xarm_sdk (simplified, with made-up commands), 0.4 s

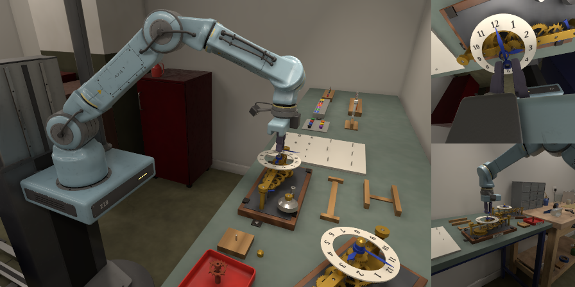R 646 197 136, 1 -1 -100, -4 -100 1, 14. Base. Camera 781 -530 461, -39 83 -41, 91 42 0
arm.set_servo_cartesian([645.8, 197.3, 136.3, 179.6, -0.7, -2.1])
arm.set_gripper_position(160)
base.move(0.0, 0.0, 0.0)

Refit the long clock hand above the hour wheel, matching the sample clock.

arm.set_servo_cartesian([645.9, 201.8, 130.9, 179.6, -0.7, -0.6])
arm.set_gripper_position(4)
base.move(0.1, 0.0, 0.0)
